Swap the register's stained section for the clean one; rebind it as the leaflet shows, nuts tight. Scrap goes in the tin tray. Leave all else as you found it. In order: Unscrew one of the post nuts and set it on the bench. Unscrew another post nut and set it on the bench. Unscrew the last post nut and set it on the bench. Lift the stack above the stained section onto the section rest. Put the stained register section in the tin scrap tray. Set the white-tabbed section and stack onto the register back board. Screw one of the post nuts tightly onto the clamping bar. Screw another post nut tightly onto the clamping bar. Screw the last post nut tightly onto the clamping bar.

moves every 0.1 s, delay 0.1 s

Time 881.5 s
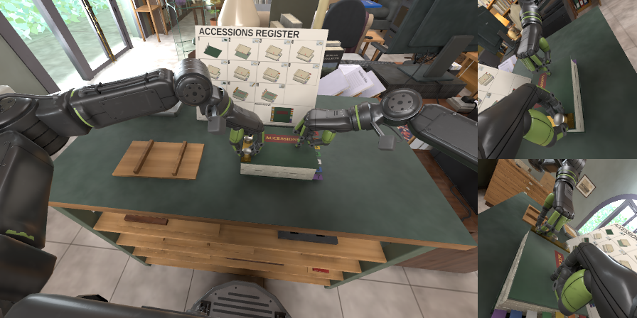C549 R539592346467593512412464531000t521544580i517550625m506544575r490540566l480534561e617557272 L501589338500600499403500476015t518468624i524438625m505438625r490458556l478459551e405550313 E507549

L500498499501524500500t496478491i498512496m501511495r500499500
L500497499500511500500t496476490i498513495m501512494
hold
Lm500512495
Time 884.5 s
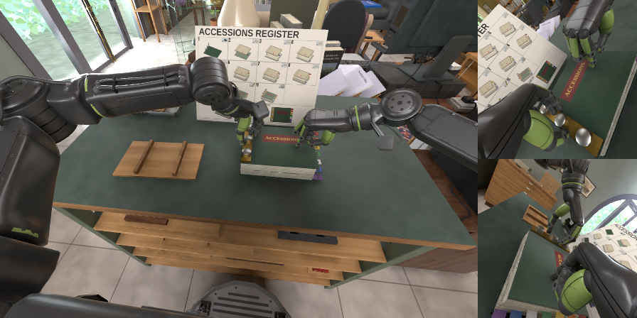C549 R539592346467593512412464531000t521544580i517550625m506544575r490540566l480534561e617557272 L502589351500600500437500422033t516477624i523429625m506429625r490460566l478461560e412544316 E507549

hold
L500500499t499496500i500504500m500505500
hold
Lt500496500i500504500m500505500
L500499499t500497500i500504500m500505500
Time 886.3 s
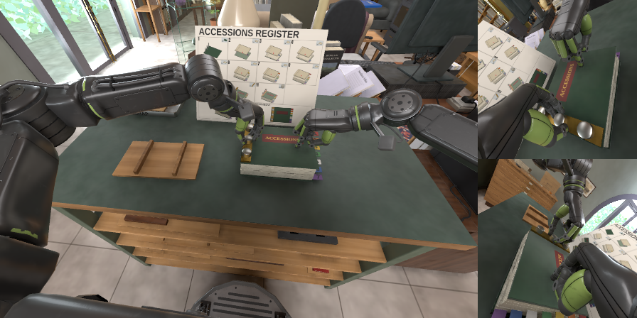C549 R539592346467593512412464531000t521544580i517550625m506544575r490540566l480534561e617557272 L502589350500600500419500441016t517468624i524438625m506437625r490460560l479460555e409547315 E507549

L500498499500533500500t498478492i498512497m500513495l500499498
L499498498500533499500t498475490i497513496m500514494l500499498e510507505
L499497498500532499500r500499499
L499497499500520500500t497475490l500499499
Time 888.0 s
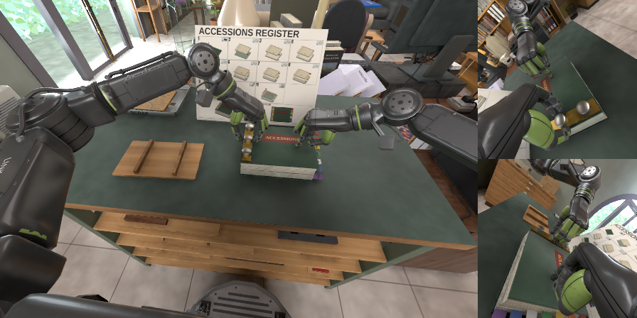C549 R539592346467593512412464531000t521544580i517551625m506544575r490540566l480534561e617557272 L502588351500600500400500504037t518479624i523427626m506427625r490458558l478460553e414551317 E507549

Lt497502500i500498500r500501504
Lr500499503l500500502
Lr500500502l500500502
Lr500500502
R500508498 L499498499l501501502
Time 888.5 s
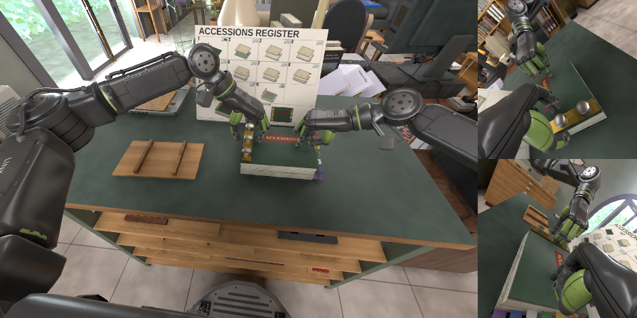C549 R539592346467593512412464531000t521544580i517551625m506544575r490540566l480534561e617557272 L502589351500600500400500504041t515481624i523425626m506425625r490459564l478461558e414551317 E507549

R500501498 L499492499r500501501
R501492497499501498500 L498486499500499500500r500501501
R508481496498506497500 L489481499500494500500l500500501
R516472495496511495500 L477477497500489500500r500500501
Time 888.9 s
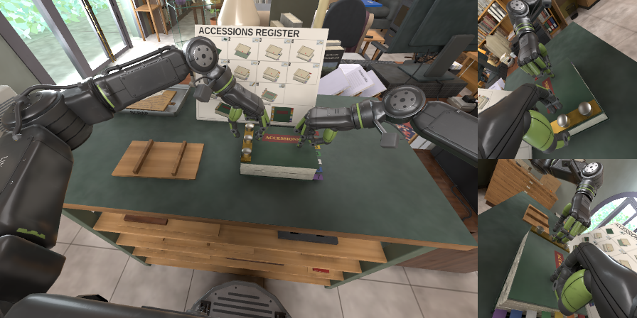C549 R541588345469594511412467535000t521544580i517547624m506544575r490540566l480534561e617554270 L500584350500600500400500500041t515481624i523425626m506425625r490460565l479461559e412549315 E507549

R523474493495517493500 L463479496500484500500
R529480492494522492500e511475479 L455484496500480500500e460489478
R532484492493524491500 L452487497500478500500
R533484493492524491500 L452487497500478500500
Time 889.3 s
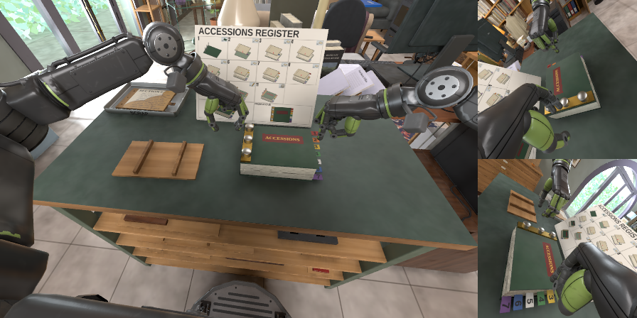C549 R552580343481598511422478558000t521544580i517547624m506544575r490540566l480534561e621547264 L485577349500600500403500477041t515481624i523425626m506425625r490459566l478461560e400546310 E507549

R533484494492524491500 L453487497500478500500
R532484494493523491500 L455487497499479501500
R528486494494519492500 L461489497499482501500
R521489495495515494500 L470491497500486500500
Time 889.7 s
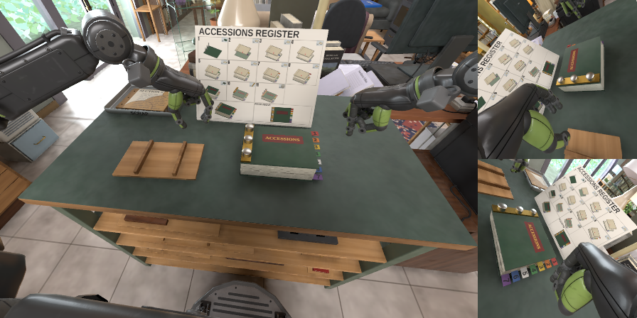C549 R568573340497600503447496585000t521544580i517547624m506544575r490540566l480534561e624540256 L463572348500600500417500444041t515481624i523425626m506425625r490459566l478461560e383544295 E507549

R511494498497508497500 L483494499500492500500
R503498499
R500499500500500499500
R500499499
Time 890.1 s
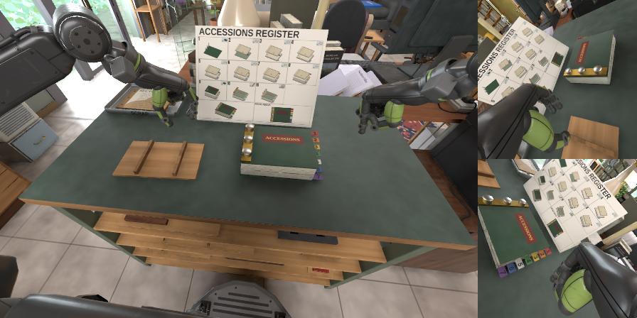C549 R571572339500600500454500589000t521544580i517547624m506544575r490540566l480534561e624539256 L459570348500600500421500439041t515481624i523425626m506425625r490459566l478461560e380543292 E507549

R500498498500500500500 L500499498
hold
R499499499
hold
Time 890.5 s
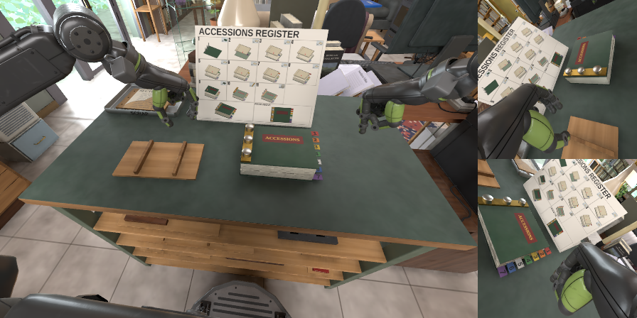C549 R571572339500600500454500589000t521544580i517547624m506544575r490540566l480534561e624539256 L459570348500600500421500439041t515481624i523425626m506425625r490459566l478461560e380543292 E507549

hold
R500499499
hold
hold
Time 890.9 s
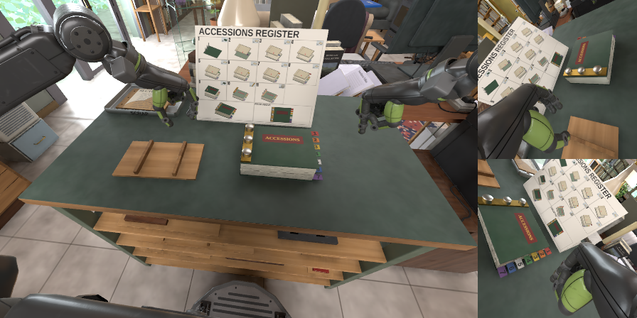C549 R571572339500600500454500589000t521544580i517547624m506544575r490540566l480534561e624539256 L459570348500600500421500439041t515481624i523425626m506425625r490459566l478461560e380543292 E507549

hold
hold
hold
hold
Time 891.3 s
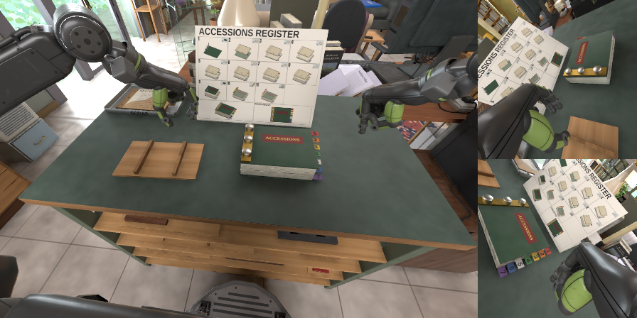C549 R571572339500600500454500589000t521544580i517547624m506544575r490540566l480534561e624539256 L459570348500600500421500439041t515481624i523425626m506425625r490459566l478461560e380543292 E507549

done
